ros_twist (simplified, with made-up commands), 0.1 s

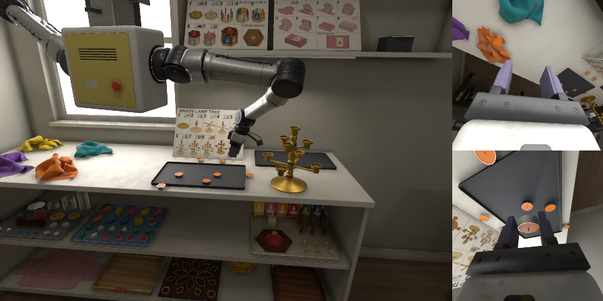R 262 -374 151, -1 26 -97, -100 -4 0, 37. L 289 460 382, 0 0 -100, 60 -80 0, 52. Base. Camera -802 -692 570, 89 30 -35, 32 -95 1

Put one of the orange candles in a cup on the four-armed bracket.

right_twist: {linear: {x: 0.038, y: -0.066, z: 0.056}, angular: {x: 0.00, y: 0.00, z: -1.32}}
right_gripper: {position: 0.033}
left_twist: {linear: {x: 0.000, y: 0.000, z: 0.000}, angular: {x: 0.00, y: 0.00, z: 0.00}}
left_gripper: {position: 0.052}
cmd_vel: {linear: {x: 0.000, y: 0.000}, angular: {z: 0.00}}
